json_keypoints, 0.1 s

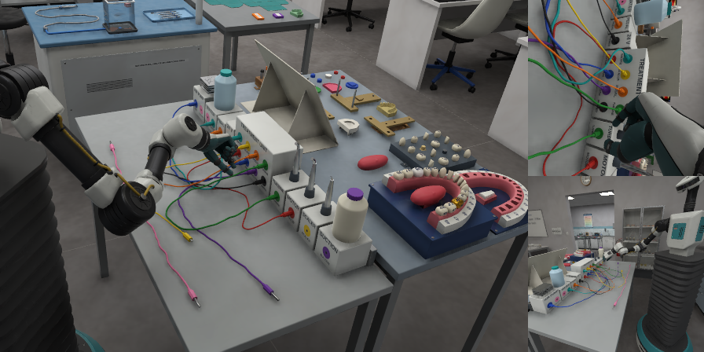R 419 -530 152, 4 -68 -73, 99 13 -6, 13, tips 15 27 125, 15 66 126, 7 43 74, -10 41 66, -22 39 60. Base. Camera -813 -915 1022, 80 18 -57, 28 -96 9
{"arm": {"points": [414.1, -448.9, 239.7, 403.0, -532.6, 152.9, 435.8, -528.4, 151.0], "thumb": [15.1, 26.9, 124.8], "index": [14.7, 66.5, 125.8], "middle": [6.6, 43.3, 74.0], "ring": [-10.0, 40.7, 65.9], "little": [-21.7, 39.0, 59.8]}, "base": [0.0, 0.0, 0.000]}

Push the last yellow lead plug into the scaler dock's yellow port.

{"arm": {"points": [391.7, -433.8, 225.1, 368.3, -514.9, 138.2, 401.7, -516.5, 137.1], "thumb": [15.2, 26.6, 124.8], "index": [14.5, 66.8, 125.8], "ring": [-10.0, 40.8, 66.0], "little": [-21.4, 39.0, 59.8]}, "base": [0.1, -0.2, 0.000]}
